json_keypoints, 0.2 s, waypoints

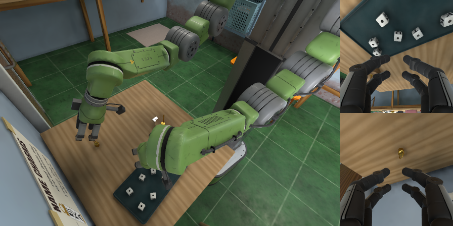R 743 -102 82, 40 -14 -91, 33 94 0, 22, tips 18 -19 147, 18 19 147, -18 19 147, -18 -19 147. L 605 77 70, -10 -41 -91, 97 -24 0, 24, tips 18 20 146, 18 -20 147, -18 -20 147, -18 20 147. Base. Camera 735 281 571, -43 -47 -77, -81 58 9
{"right": {"points": [694.9, -85.1, 190.1, 736.0, -121.9, 81.5, 750.0, -82.2, 81.5], "thumb": [18.4, -19.4, 147.0], "index": [18.4, 18.7, 146.6], "middle": [-18.4, 18.7, 146.6], "ring": [-18.4, -18.8, 146.6]}, "left": {"points": [617.0, 126.8, 178.9, 626.4, 72.2, 70.3, 584.0, 82.6, 70.1], "thumb": [18.4, 19.9, 146.5], "index": [18.4, -19.7, 146.7], "middle": [-18.4, -19.7, 146.7], "ring": [-18.4, 19.7, 146.7]}, "base": [0.0, 0.0, 0.000]}

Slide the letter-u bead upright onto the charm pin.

{"right": {"points": [695.2, -85.1, 189.5, 736.2, -122.3, 80.9, 750.5, -81.8, 80.9], "index": [18.4, 18.5, 146.5], "middle": [-18.4, 18.5, 146.5], "ring": [-18.4, -18.5, 146.5]}, "left": {"points": [616.0, 125.9, 178.6, 628.5, 73.8, 69.0, 585.3, 81.7, 69.1], "thumb": [18.4, 19.6, 146.6], "index": [18.4, -19.9, 146.1], "middle": [-18.4, -19.9, 146.1], "ring": [-18.4, 19.9, 146.1]}, "base": [0.1, 0.0, 0.000]}
